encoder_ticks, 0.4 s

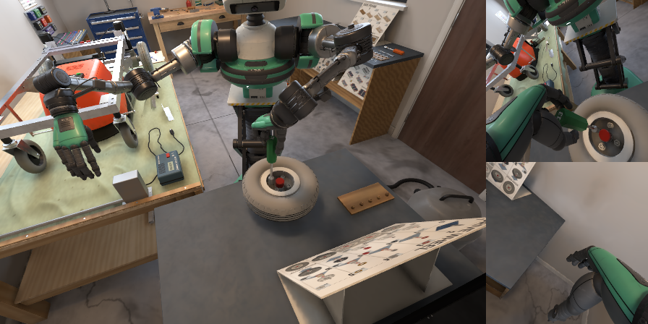R joints 64 51 -22 66 71 -87 -29, 585 -435 281, 0 0 -100, 89 46 0, 95, tips 15 -8 124, 21 102 126, 4 102 125, -12 103 122, -27 100 104. L joints 108 18 -109 59 145 -97 -106, 490 62 257, 0 0 -100, 81 58 1, 39, tips 14 -20 125, 24 -74 126, 7 -73 125, -10 -41 60, -22 -40 55. Torso joints 318. Base. Camera 1016 49 690, -72 -11 -69, -8 99 -7
2778,2631,1797,2802,2856,1054,1717,95,15,-8,124,21,102,126,4,102,125,-12,103,122,-27,100,104,3281,2257,811,2718,3693,948,841,39,14,-20,125,24,-74,126,7,-73,125,-10,-41,60,-22,-40,55,318,0,0,2048

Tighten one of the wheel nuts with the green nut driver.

2777,2631,1797,2801,2856,1055,1716,95,15,-9,124,21,102,125,4,102,125,-12,103,122,-28,102,104,3333,2477,809,3031,3607,1342,1385,40,15,-20,125,24,-74,125,7,-73,125,-10,-39,64,-21,-39,58,319,0,0,2048
